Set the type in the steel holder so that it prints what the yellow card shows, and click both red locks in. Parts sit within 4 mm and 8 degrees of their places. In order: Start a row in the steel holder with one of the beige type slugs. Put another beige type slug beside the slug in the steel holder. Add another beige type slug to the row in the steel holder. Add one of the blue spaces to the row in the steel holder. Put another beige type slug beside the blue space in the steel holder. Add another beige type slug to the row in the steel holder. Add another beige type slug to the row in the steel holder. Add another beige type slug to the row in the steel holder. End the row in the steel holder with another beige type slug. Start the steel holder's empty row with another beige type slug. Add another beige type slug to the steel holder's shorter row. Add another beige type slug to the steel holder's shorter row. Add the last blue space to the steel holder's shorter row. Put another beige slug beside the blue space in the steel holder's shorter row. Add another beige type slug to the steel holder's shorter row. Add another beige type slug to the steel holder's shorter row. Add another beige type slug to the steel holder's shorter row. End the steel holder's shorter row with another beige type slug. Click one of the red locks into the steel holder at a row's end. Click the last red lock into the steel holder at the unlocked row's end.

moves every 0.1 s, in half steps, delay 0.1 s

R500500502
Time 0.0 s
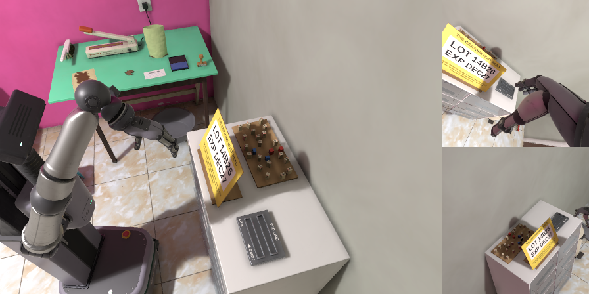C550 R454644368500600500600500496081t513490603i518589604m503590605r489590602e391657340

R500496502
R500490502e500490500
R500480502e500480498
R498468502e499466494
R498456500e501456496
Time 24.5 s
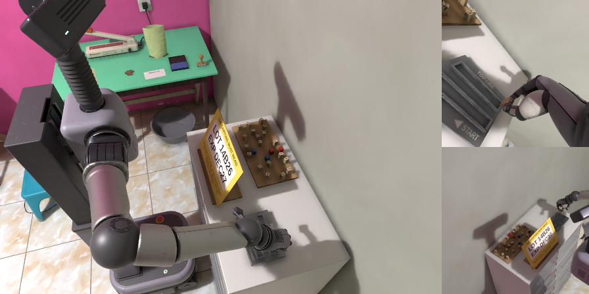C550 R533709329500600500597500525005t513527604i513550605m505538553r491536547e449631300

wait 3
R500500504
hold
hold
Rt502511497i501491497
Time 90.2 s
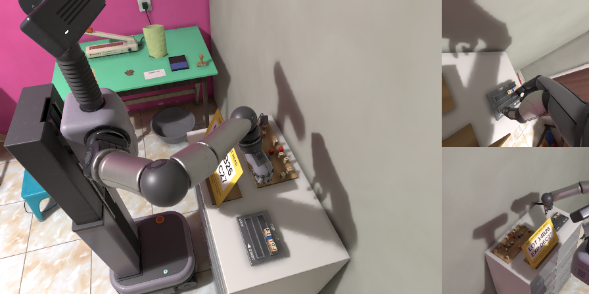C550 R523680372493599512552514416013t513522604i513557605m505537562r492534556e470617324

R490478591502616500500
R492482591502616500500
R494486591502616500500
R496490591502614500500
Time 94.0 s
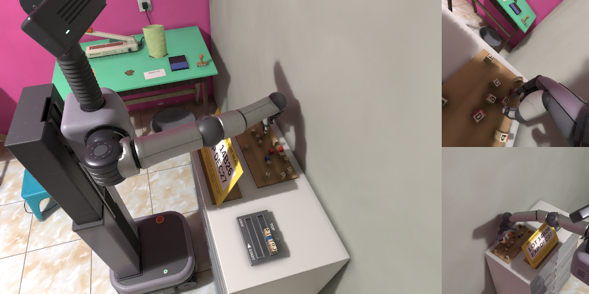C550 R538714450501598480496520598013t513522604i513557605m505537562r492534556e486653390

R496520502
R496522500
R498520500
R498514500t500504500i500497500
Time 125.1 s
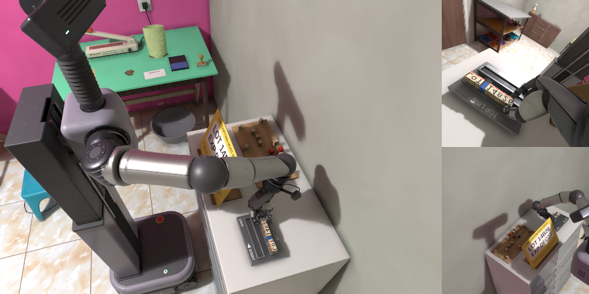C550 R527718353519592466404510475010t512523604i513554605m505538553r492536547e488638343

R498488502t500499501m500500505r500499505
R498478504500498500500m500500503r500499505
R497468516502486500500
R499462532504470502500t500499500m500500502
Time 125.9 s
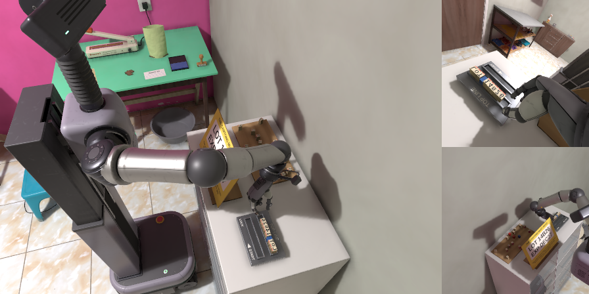C550 R528711360524593473412510453013t512521604i513557605m506537560r492534555e487633346

R506484614505390510500m500500502
R508486618503388512500
R508490620501386512500
R508492620501386512500
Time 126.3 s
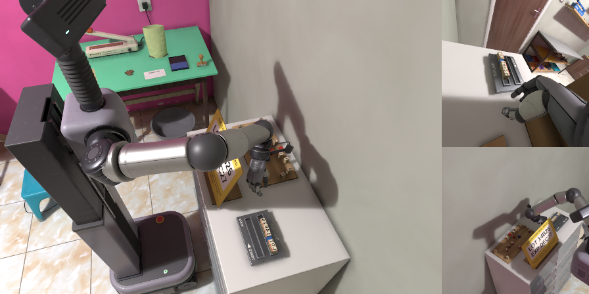C550 R530709379529595493453508412013t512521604i513558605m506537562r492534555e488629354

R508492620499386512500
R510494620497386510500
R510496622495386510500
R510496622493386509500
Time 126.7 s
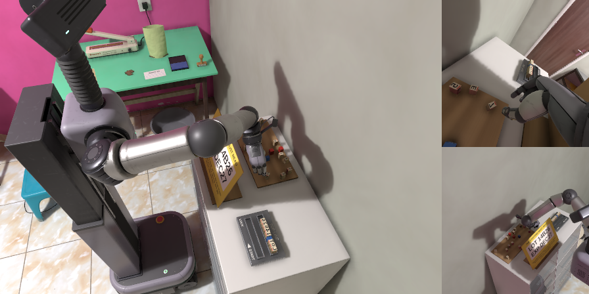C550 R531708398521597509514506401013t512521604i513558605m506537562r492534555e487627361

R510498624491386509500
R510498624491386507500
R510500624490386505500
R510500624490386503500
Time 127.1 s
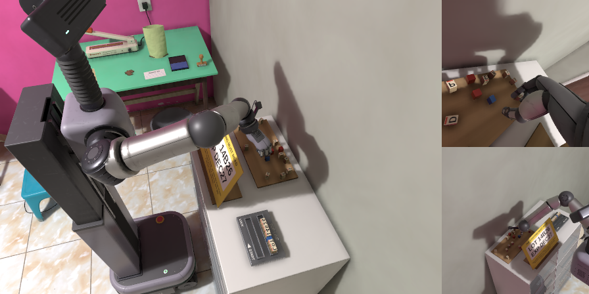C550 R533708421506599514576504435013t512521604i513558605m506537562r492534555e487627370

R510502624490386501500
R510504624488386499500
R510504624490386495500
R510506622490388495500
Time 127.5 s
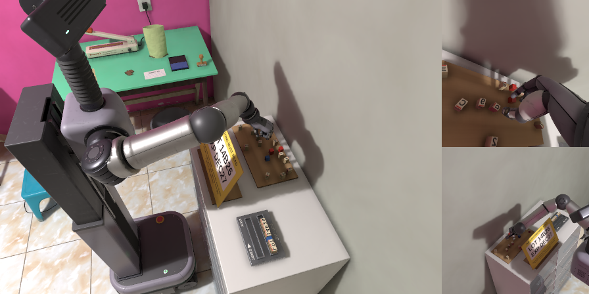C550 R534708438498600509599503485013t512521604i513558605m506537562r492534555e487630374

R507508612492396495500
R506508598493408493500
R507510578498426494500
R505508562499444494500
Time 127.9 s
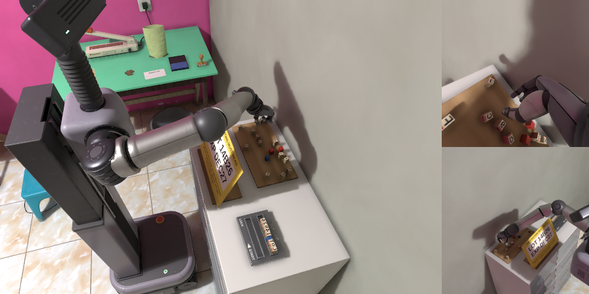C550 R536710457497600501590502543013t512521604i513558605m506537562r492534555e488638381

R504510544500460496500
R503508532500472496500
R500508520500480498500
R499506512
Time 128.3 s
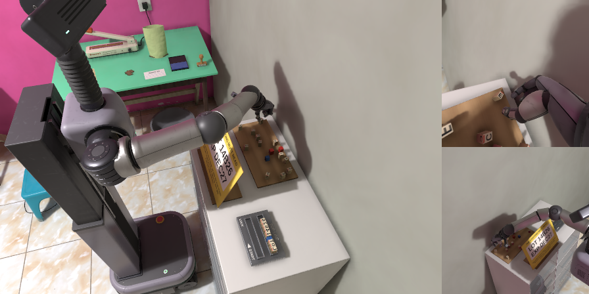C550 R537712465499600500575501566013t512521604i513558605m506537562r492534555e487645386

R499506506500492500500
hold
hold
R498500502
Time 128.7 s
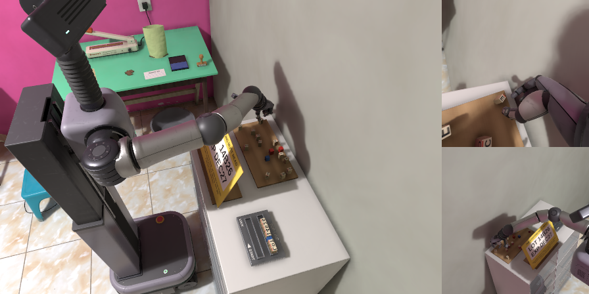C550 R537713467500600500571501570013t512521604i513558605m506537562r492534555e487647387

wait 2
R498498500
hold
R498500502
R497502508
R497508514
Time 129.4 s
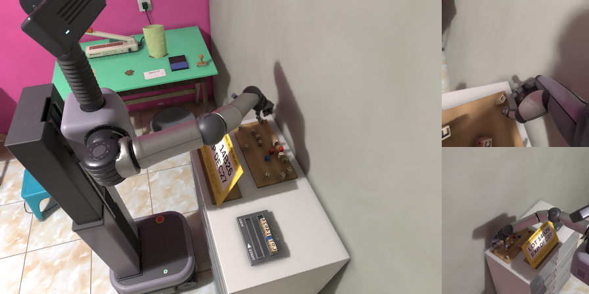C550 R537713467500600500571501570013t512521604i513558605m506537562r492534555e487647387

R495512516
R497514514
R497516510
R498516504
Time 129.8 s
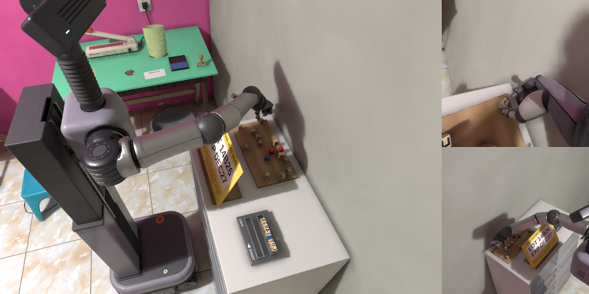C550 R537715469499600500571501570013t512521604i513558605m506537562r492534555e486649389

R498520502
R498518500
R498514500
R498508500t501505500i500495500
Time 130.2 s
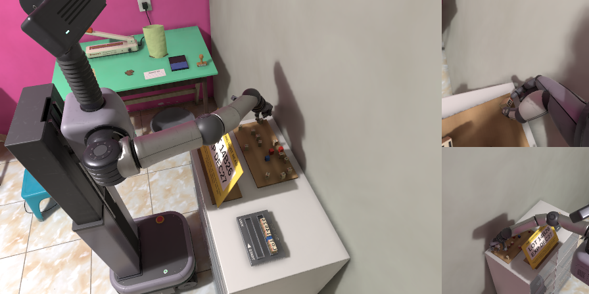C550 R537718470499600500571501570013t512521604i513558605m506537562r492534555e485652391

hold
Rt500505500i500495500
Rt500504500i500495500
Rt500504500i500495500
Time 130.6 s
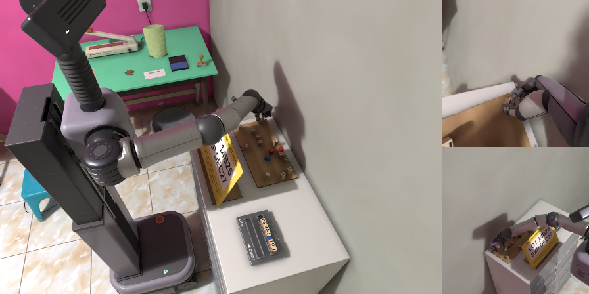C550 R537719470500600500571501570006t513526605i513553605m506537562r492534555e485652391

Rt500502499i500498499
Rt501506498i501494498m500500499r500500499
Rt501510496i502490496m500500497r500500497
R498494500t501510497
R498484500m500500497
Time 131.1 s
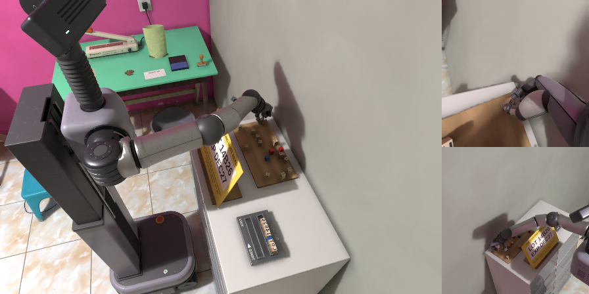C550 R537719470500600500571501570004t513527604i513551605m506537562r492534554e485652391

R498468500m500500497r500500498
R498452500r500500498
R497442484500512500500m500500497r500500498
R492444453500534500500
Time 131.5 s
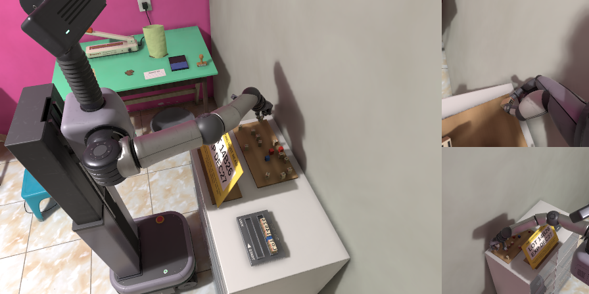C550 R537715470500600500571500570004t513527604i513551605m506537558r492534551e486650390

R491452416500560500500m500500497r500500498
R489464389500580500500
R487474375500592500500
R487480369500598498500m500501498r500501499
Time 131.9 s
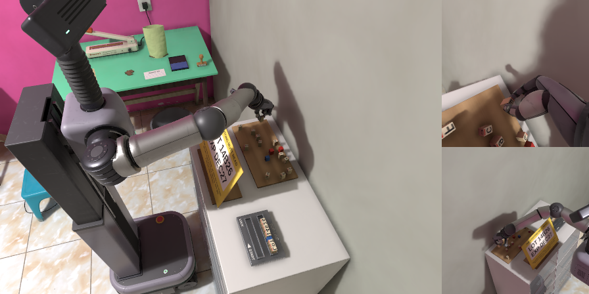C550 R536708460499600500587501549004t513527604i514551605m506537555r492534549e487637383

R487484367500600498500
R487488365498602498500
R486490363498602500500
R484492363498602500500r499501499
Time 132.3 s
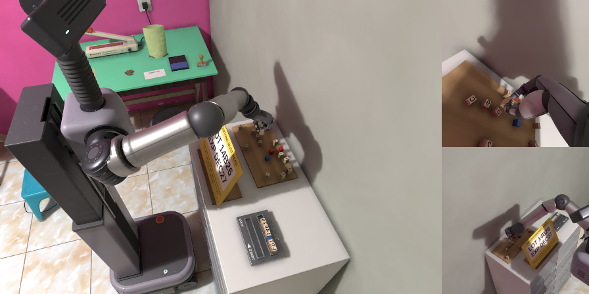C550 R534705438500600501600500497004t513527604i514551605m506538553r492535548e486627375

R485494365498600500500
R485494365498600500500
R485496365498600502500
R485496365498602502500
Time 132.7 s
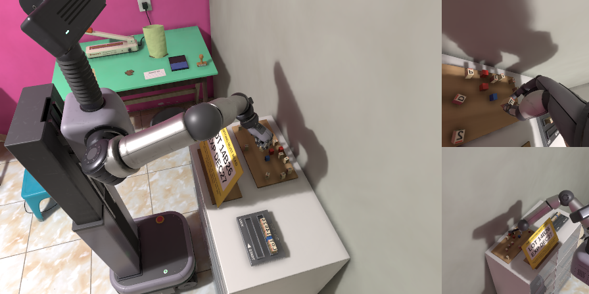C550 R532704416500600501583500444004t513527604i514551605m506538553r491536547e485623369

R485498365498602502500
R485498367498602502500
R485498367498600502500
R485500367498600502500
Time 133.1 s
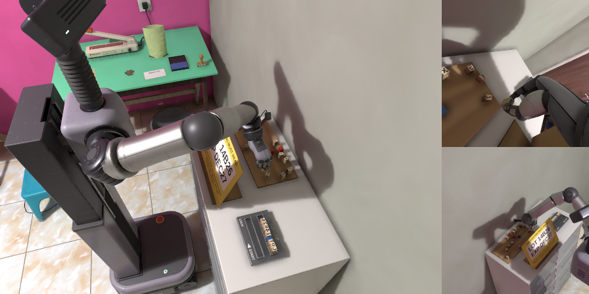C550 R530704394500600501540501408004t513527604i514551605m506538553r491536547e485622360

R485500367498600500500
R485502367498600500500
R485502367498600500500
R485504367500600500500
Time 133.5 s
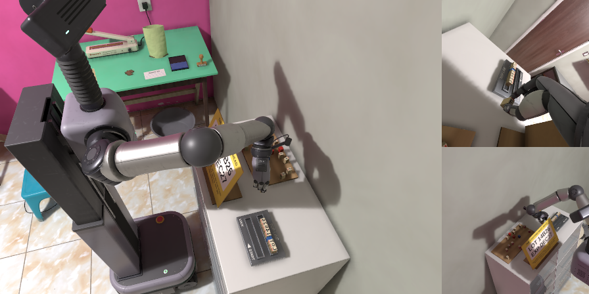C550 R528704373500600501485501401004t513527604i514551605m506538553r491536547e485624349

R485504367500600500500
R485506367500600502500
R485508375498594502500
R486508387498584502500
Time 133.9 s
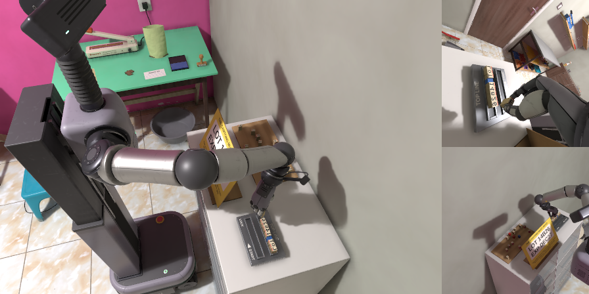C550 R526705351500600501434501425004t513527604i514551605m506538553r491536547e483627337

R488508407498570500500
R490508427498556500500
R491508445498542500500
R495508460500530500500
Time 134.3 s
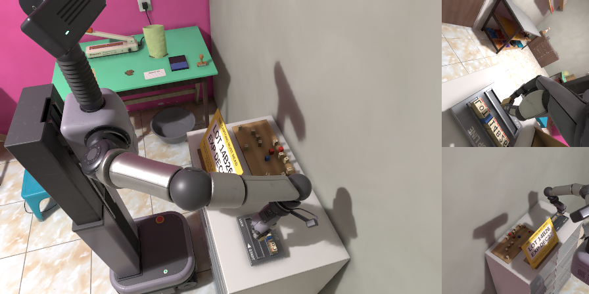C550 R524706334500600500409500459004t513527604i514551605m506538553r491536547e480632329

R496508474500520500500
R497506484500514500500
R497506490
hold
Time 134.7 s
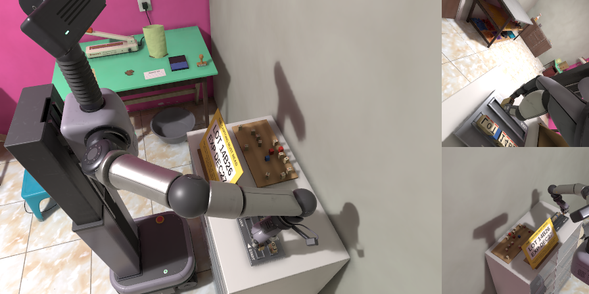C550 R524708328500600500404500473004t513527604i514551605m506538553r491536547e480635326

R498502498
hold
hold
hold
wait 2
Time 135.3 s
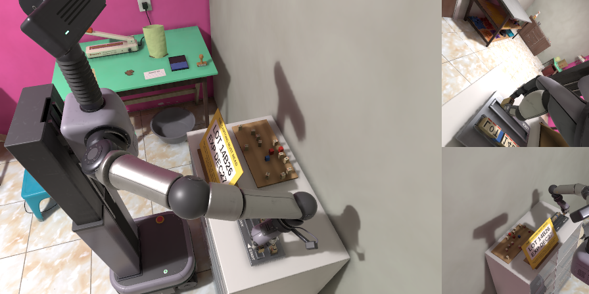C550 R524709327500600500403500474004t513527604i514551605m506538553r491536547e480635326

R498498504
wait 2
R498504502500504500500
R498510500502506502500
R498518500
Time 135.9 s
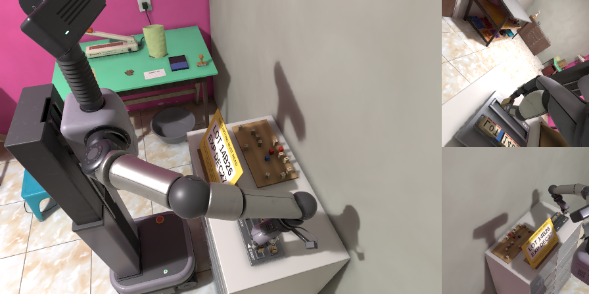C550 R524709328500600500403500475004t513527604i514551605m506538553r491536547e480635326

R498524500
R498526502
R498524502
R498520502
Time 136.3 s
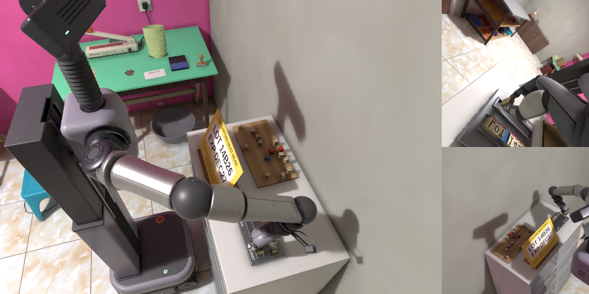C550 R524713328499600501403499477004t513527604i514551605m506538553r491536547e481637327

R498516502
R498512500
R500508498
R500504498
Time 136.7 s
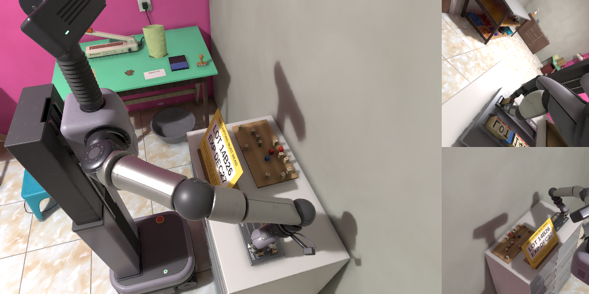C550 R524716328499600501403499477004t513527604i514551605m506538553r491536547e482639328

R500502498
R498502498
hold
R498500498
